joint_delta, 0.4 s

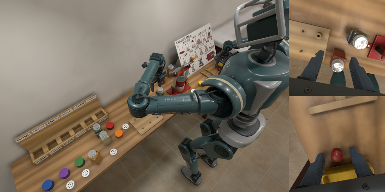R joints 59 83 -89 112 -106 64 -57, 332 -411 17, -1 0 -100, 100 -1 -1, 48. L joints 87 55 -86 116 -91 92 61, 408 222 182, 0 1 -100, 0 -100 -1, 50. Torso joints 415. Base. Camera -94 697 905, 52 -39 -76, -64 -77 -4

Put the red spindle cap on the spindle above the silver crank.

R500500500500500500500464 B500500500
